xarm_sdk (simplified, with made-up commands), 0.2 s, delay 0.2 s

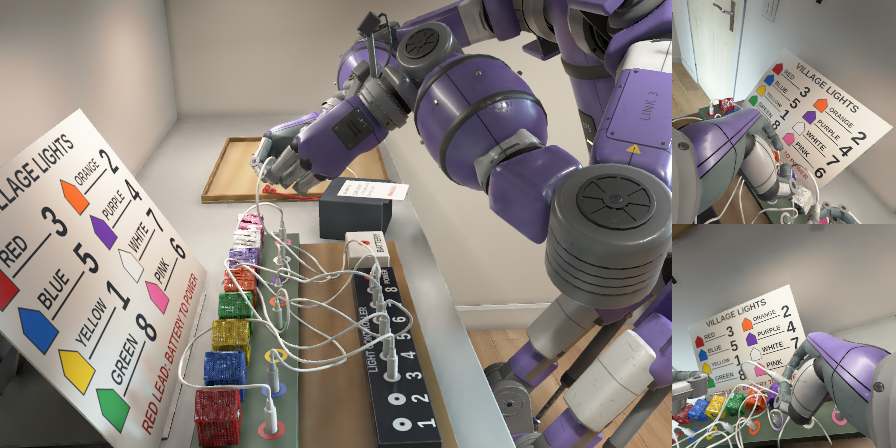R 504 59 160, 20 79 -58, 97 -25 1, 0, tips 18 36 105, 19 55 108, 7 45 63, -10 43 56. L 495 145 214, 57 -57 -59, -55 -80 23, 13, tips 17 -27 106, 17 -67 107, 6 -43 74, -10 -40 66. Base. Camera 464 893 465, -4 -92 -40, -100 5 -1
right.set_servo_cartesian([503.6, 58.8, 160.4, 179.5, -54.7, 76.1])
right.set_gripper_position(0)
right.move_thumb(18.0, 36.3, 105.5)
right.move_index(18.7, 54.7, 108.3)
right.move_middle(6.8, 45.5, 62.6)
right.move_ring(-10.0, 42.9, 55.6)
left.set_servo_cartesian([494.7, 144.8, 214.4, 158.8, -50.3, -18.0])
left.set_gripper_position(115)
left.move_thumb(17.5, -27.1, 106.0)
left.move_index(17.3, -67.0, 107.5)
left.move_middle(6.3, -43.2, 74.1)
left.move_ring(-9.8, -40.3, 66.2)
base.move(0.0, 0.0, 0.0)

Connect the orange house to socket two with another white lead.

right.set_servo_cartesian([503.5, 59.2, 160.2, 179.5, -54.7, 76.1])
right.move_thumb(20.9, 56.4, 92.7)
right.move_index(23.7, 34.7, 93.9)
right.move_ring(-10.0, 43.0, 55.5)
left.set_servo_cartesian([488.1, 87.8, 210.4, 130.3, -43.2, 2.3])
left.set_gripper_position(118)
left.move_thumb(17.4, -26.4, 106.2)
left.move_index(17.1, -66.7, 107.3)
left.move_middle(6.3, -43.3, 74.2)
left.move_ring(-9.8, -40.3, 66.3)
base.move(0.0, -0.2, 0.0)
